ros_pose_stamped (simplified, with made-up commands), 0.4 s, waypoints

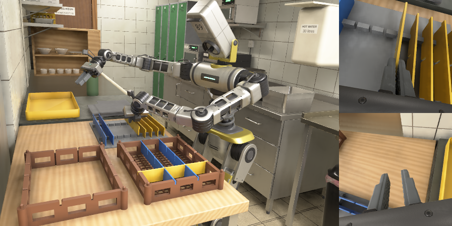R 574 -448 228, 75 16 -64, 21 -98 0, 20. L 395 -236 63, -18 -71 -68, -97 24 0, 3. Base. Camera 1075 920 497, -60 -75 -28, -79 61 6
right_pose: {position: {x: 0.5741, y: -0.4476, z: 0.2277}, orientation: {x: -0.901, y: -0.093, z: -0.421, w: 0.044}}
right_gripper: {position: 0.0204}
left_pose: {position: {x: 0.3952, y: -0.2358, z: 0.0627}, orientation: {x: 0.564, y: -0.722, z: 0.246, w: 0.317}}
left_gripper: {position: 0.0033}
base: {forward: 0.0000, left: 0.0000, turn_left: 0.000}

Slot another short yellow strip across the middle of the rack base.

right_pose: {position: {x: 0.5742, y: -0.4475, z: 0.2277}, orientation: {x: -0.901, y: -0.093, z: -0.421, w: 0.044}}
left_pose: {position: {x: 0.4054, y: -0.1872, z: 0.1217}, orientation: {x: 0.600, y: -0.692, z: 0.263, w: 0.303}}
left_gripper: {position: 0.0003}
